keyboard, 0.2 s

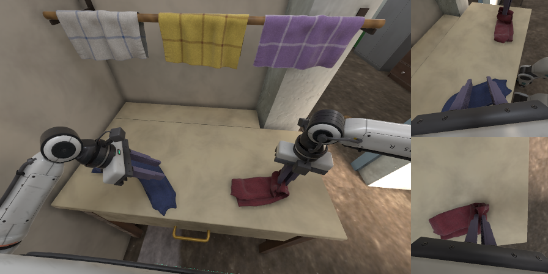R 269 499 239, 3 100 0, 93 -2 -35, 9. L -159 459 258, 52 82 23, 41 0 -91, 44. Base. Head 6 49. Camera 1337, 0 75 66, 100 0 0

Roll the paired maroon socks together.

R> a9 r1 k1 q3 l5 x4
